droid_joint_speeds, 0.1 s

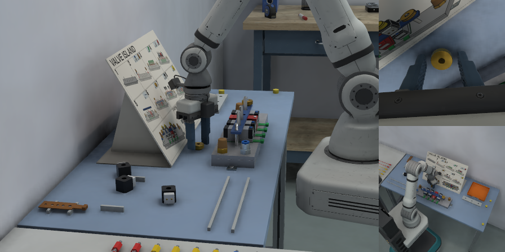R joints -14 20 127 0 33 32, 451 100 20, -1 0 -100, -30 -95 0, 44. Torso joints 399. Camera -178 1516 566, 40 -86 -31, -91 -41 -2

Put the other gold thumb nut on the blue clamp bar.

[-0.02, -0.01, 0.06, -0.07, -0.11, 0.07, 0.96, 0.000]
